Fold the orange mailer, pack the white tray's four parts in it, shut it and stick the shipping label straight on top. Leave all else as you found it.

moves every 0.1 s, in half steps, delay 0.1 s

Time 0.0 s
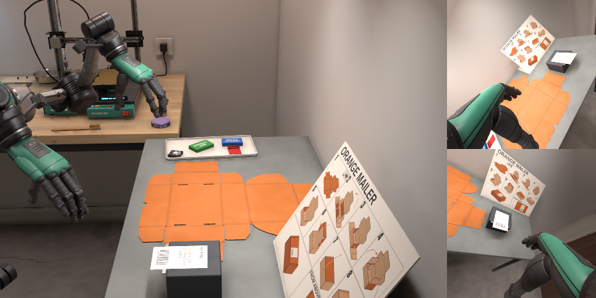C525 R420623460500600500592500461096t515488623i521606624m504606625r487607622l472604602e353591398 L446608548500600499408501540096t515512623i521394624m504394625r487393622l472396602e391617612

hold
R500494500 L499494502
R497480500e496482502 L497480500e495478503
R497462500e491464505 L497462500e489458507
R496446502500500497500e487450507 L496446502500500497500e488442506
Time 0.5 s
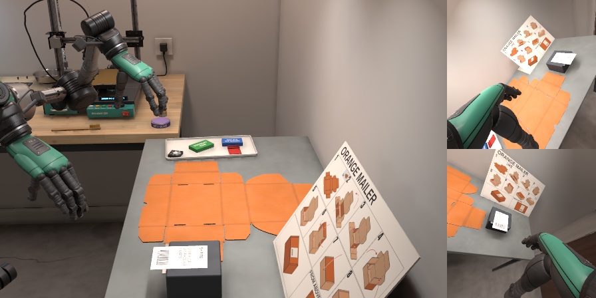C525 R420621460500600500592500460096t515488623i521606624m504606625r487607622l472604602e353590398 L446606548500600499408501540096t515512623i521394624m504394625r487393622l472396602e391616612

R496442502e488448508 L496440502e494442501
R497446500e488448508 L498444499e498446499
R501456498e489454507 L501456498e500456497
R503468500e493464505 L503468500e497466498
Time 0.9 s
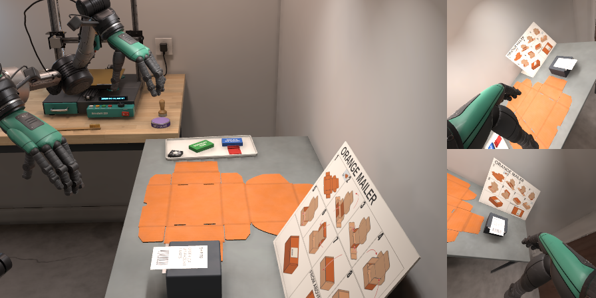C525 R419609461501600500592499461096t515488623i521606624m504606625r487607622l472604602e350580400 L445594549502600499408502540096t515512623i521394624m504394625r487393622l472396602e390604612

R503464500e492460507 L503466500e497464498
R500460500e492456507 L501460498e498460496
R498458499e491454505 L498458499e498458496
R500462500e493454505 L500460500e496456499
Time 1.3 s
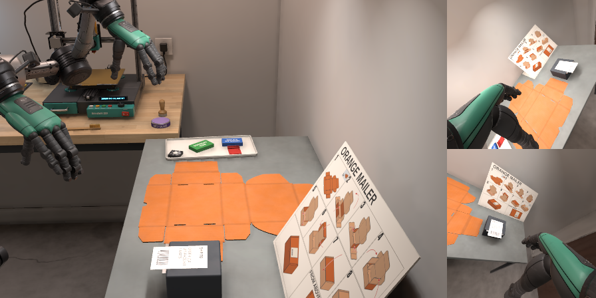C525 R420600461501600500592499460096t515488623i521606624m504606625r487607622l472604602e348569401 L446585548501600499408501540096t515512623i521394624m504394625r487393622l472396602e389594611

R501472498e493460505 L503470500e490456503
R503488500500500503500 L504488498500500503500e496476502
hold
hold
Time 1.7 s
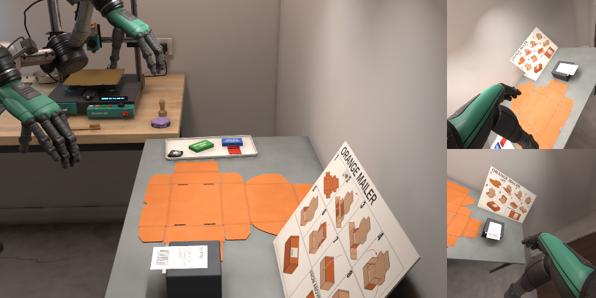C525 R420597461500600500592500461096t515488623i521606624m504606625r487607622l472604602e347563402 L446582548500600499408501540096t515512623i521394624m504394625r487393622l472396602e388588612

L500496500
R498496499
hold
R499498502501500498500
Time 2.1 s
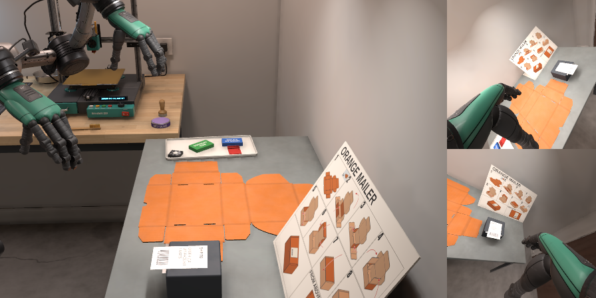C525 R420597460500600500592500460096t515488623i521606624m504606625r487607622l472604602e348564402 L446582548500600499408500540096t515512623i521394624m504394625r487393622l472396602e389589612

R501502506506500499500
R500504513513500500500e495498496
R501508521520502501500e495498496
R501508531528502500500e492504491
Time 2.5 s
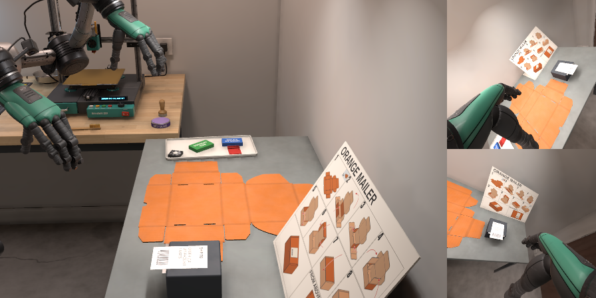C525 R420598462500600506592502460096t515488623i521606624m504606625r487607622l472604602e347565401 L446582548500600499408500540096t515512623i521394624m504394625r487393622l472396602e388589612

R500510538537504499500e492514488
R499508546546506501500e489510488
R497506552552508503500e490514487
R497500559560510505500e488516486
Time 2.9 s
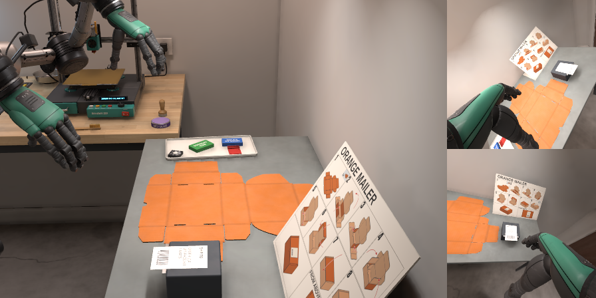C525 R420600472500595532590513460096t515488623i521606624m504606625r487607622l472604602e346566400 L446582548500600499408500540096t515512623i521394624m504394625r487393622l472396602e388588612

R496488563569514506500e486514486
R496480563575518511500e484518482 Le501504498
R495466560583522515500e481518482
R498454554592524520500e478526480
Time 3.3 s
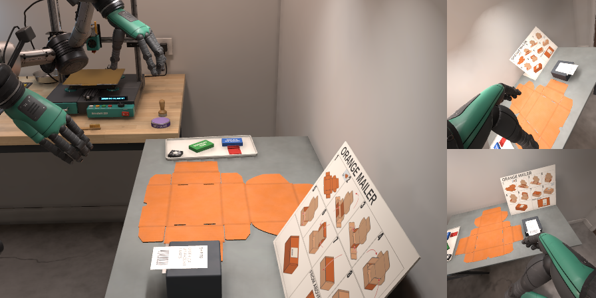C525 R419595488502563578583542464096t515488623i521606624m504606625r487607622l472604602e342570396 L446582548500600499408500540096t515512623i521394624m504394625r487393622l472396602e388589612

R502438542598528525500e477522481
R509426527602530530500e473524479
R514416508606534534500e472522480
R522410485611536537500e469528478
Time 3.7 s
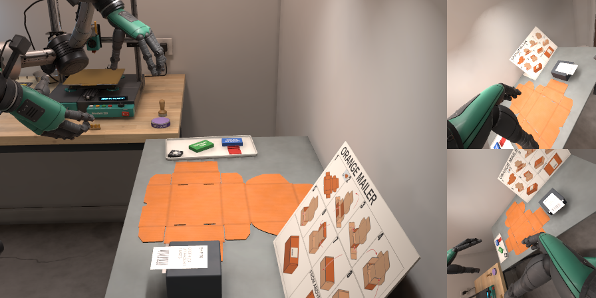C525 R421581495512508599569571486096t515488623i521606624m504606625r487607622l472604602e339573393 L446582548500600499408500540096t515512623i521394624m504394625r487393622l472396602e388589612

R531410458616536541500e468526479
R539416429619536544500e468526482
R543424401622536543500
R545442377624538543500
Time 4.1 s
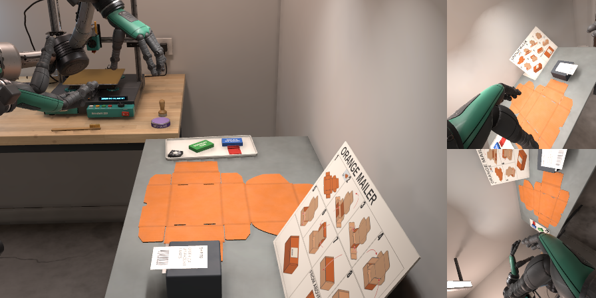C525 R429561484543443571548580535096t515488623i521606624m504606625r487607622l472604602e332578389 L446582548500600499408500540096t515512623i521394624m504394625r487393622l472396602e389589612

R543464353626538541500
R538484333630538540500e467524487
R531506320638538539500e466522488
R523522324644536538500e473518492
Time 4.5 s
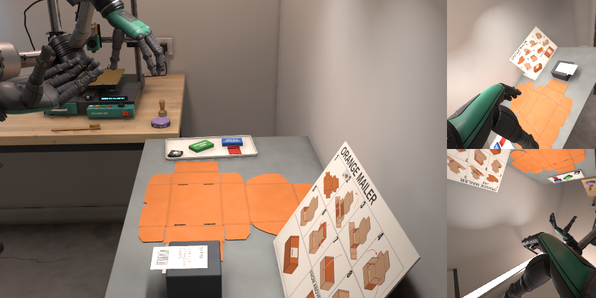C525 R438554451572431494545539581096t515488623i521606624m504606625r487607622l472604602e325583386 L446582548500600499408500540096t515512623i521394624m504394625r487393622l472396602e388589612

R512532344639532534500e481518495
R503550372632528531500e485524496
R496558397622526526500e491518498
R489566417614524524500
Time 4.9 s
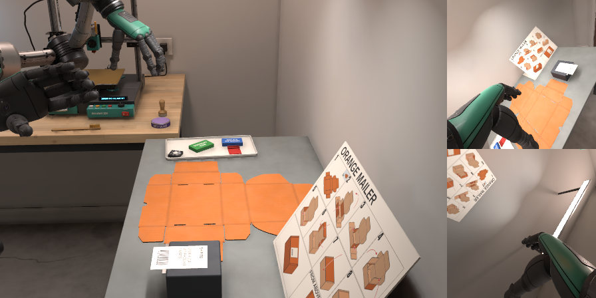C525 R440565416573496432563466570096t515488623i521606624m504606625r487607622l472604602e320587384 L446582548500600499408501540096t515512623i521394624m504394625r487393622l472396602e388589612

R482574437607526524500
R475572452599526523500
R469574468591526524500
R465568480582526522500
